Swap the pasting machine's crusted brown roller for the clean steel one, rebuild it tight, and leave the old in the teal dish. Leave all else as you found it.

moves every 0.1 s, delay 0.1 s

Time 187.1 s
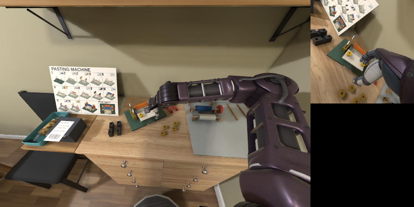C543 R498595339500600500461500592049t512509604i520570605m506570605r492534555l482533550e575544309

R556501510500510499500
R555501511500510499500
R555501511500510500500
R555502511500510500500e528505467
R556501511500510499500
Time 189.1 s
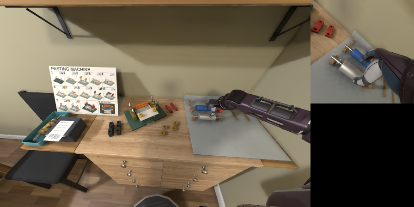C543 R574611354500600500506500600049t512509604i520570605m506570605r492534555l482533550e607555273

R499500500
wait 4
R499502499
R499506500
R499512500
R500515500
R500515500e500500503
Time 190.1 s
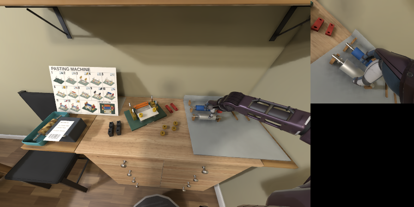C543 R574614354500600500506500600049t512509604i520570605m506570605r492534555l482533550e607556274

R499513499e499500503
R499509500e499499503
R499507499
R499503500
hold
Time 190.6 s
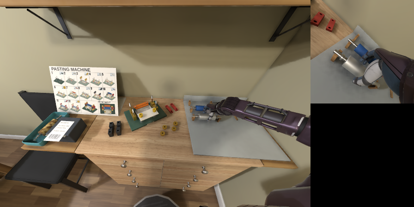C543 R574620354500600500506500600049t512509604i520570605m506570605r492534555l482533550e606556275

hold
Rt500507500i500494500m500494500
Rt500513500i500488500m500488500
Rt500512500i500488500m500488500
Rt500502500i500497500m500497500
Rt501509498i499498499m499498498r500500499l500500499
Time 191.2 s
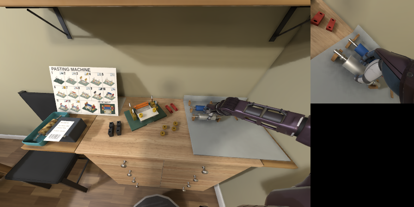C543 R574620354500600500506500600032t512516605i521561606m506561606r492534555l482533550e606556275

R499500499t502523493i498491497m499492496r500500497l500500498
Rt504534487i498485496m499486495
Rt503531488m500486495l500500498
Rt504533487i498481495m500482494r500500498l500500498
Rr500500498
Rr500500498l501500498
hold
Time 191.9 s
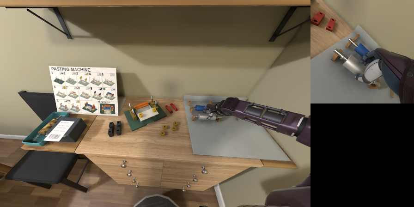C543 R574621354500600500506500600029t513519604i520561605m506561605r492534551l482533546e606556275

Rr500500498l500500498
hold
R499497499
R499494499t503534486r500501498l500501499
R499488500
R499482500
R498475499
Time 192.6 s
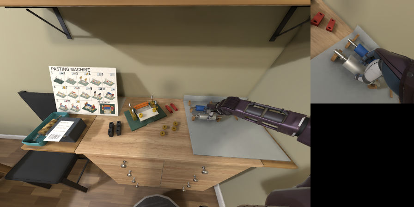C543 R574619354500600500506500600029t512519604i520561605m506561605r492534548l482534544e606556274

R498467499
R499462499r500501499l500501499
R499461499
R499465499
R498471499
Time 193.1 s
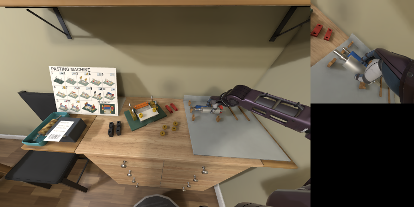C543 R574604354500600500507500600029t512519604i520560605m506561605r492535547l482535543e607554272

R499478500
R499484500
R499491499
R498495499
hold
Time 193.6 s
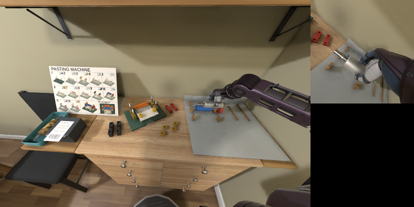C543 R574595354500600500506500600029t512519604i520560605m506561605r492535547l482535543e607552272

hold
hold
B500500501
B501500511
B503499528
B504499544
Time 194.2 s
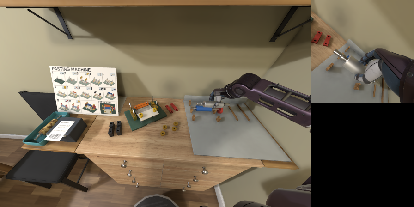C543 R574594354500600500507500600029t512519604i520560605m506561605r492535547l482535543e607552273

B505499549
B505499544
B503499529
hold
hold
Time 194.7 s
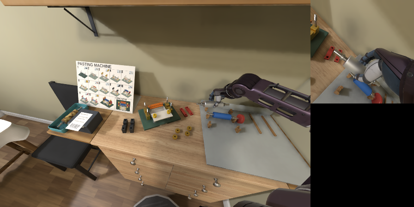C543 R574595354500600500506500600029t512519604i520560605m506561605r492535547l482535543e607552271

hold
R499498499
hold
hold
hold
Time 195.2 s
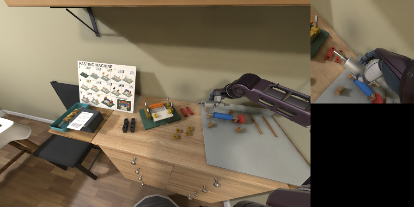C543 R574595354500600500506500600029t512519604i520560605m506561605r492535547l482535543e607552272

R494498499500499500500
R488498501500498500500t505534486m498483493r499501500
R478498503500497500500
R468498505500495500500
R457498507500493500500
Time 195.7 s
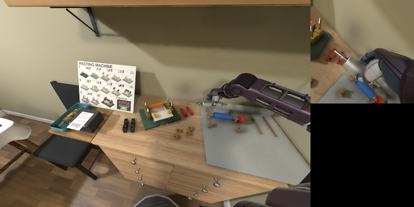C543 R570595355500600500504500600029t512519604i520561605m505561605r491536547l482535543e606552275

R449498509500492500500
R445498509500492500500
R444498509501492500500e477493533
R444498509501491500500e475492532
R444498509500491500500e472493532
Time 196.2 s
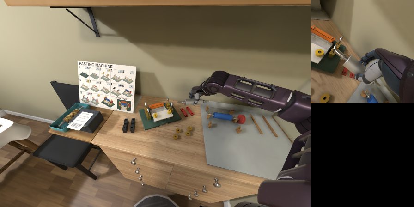C543 R546595359500600500491500600029t512519604i519561605m504561605r491536547l481535543e598549289

R444498509500491500500e470496531
R445498509500491500500e467496530
R444498509501491500500e465495528
R446499509501492500500
R451505508501492501500
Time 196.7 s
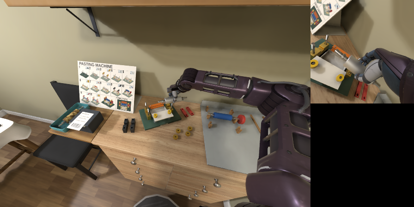C543 R519595365500600500476501597029t512519604i519561605m504561605r491536547l481535543e581547305

R458514506500493501500
R474527503
R490534500
R500533498501500500500
R501526498t503534486i499482495m500484494e499512501
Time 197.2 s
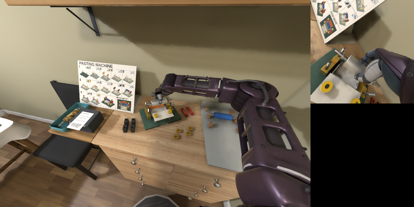C543 R502605368500600499467501594029t513519604i519561605m504560605r491536547l481535543e569552313

R500517499e499506501
R499510499
R499503499
hold
hold
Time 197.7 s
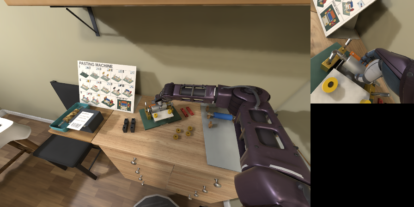C543 R503614368500600500467500594029t512519604i521560605m505561605r491536547l481535543e568556313

hold
R499498498
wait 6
R500497499
hold
hold
hold
R499499498
R499500498500501499500
R499502498500502498500
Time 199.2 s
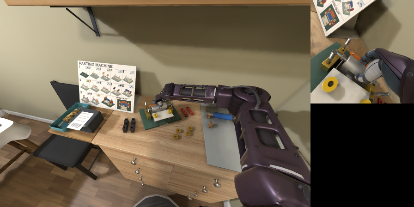C543 R503614368500600500467500594029t512519604i521560605m505561605r491536547l481535543e569556313

R499503498
R499504498
R499503498
R499503499
R499502499
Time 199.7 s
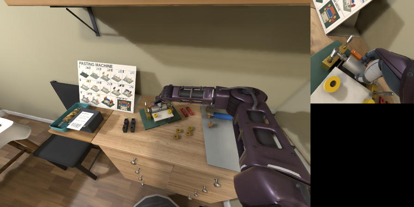C543 R503616367502600500469500595029t512519604i521560605m505561605r491536547l481535543e568557313

R499501499
hold
R500499498
hold
hold
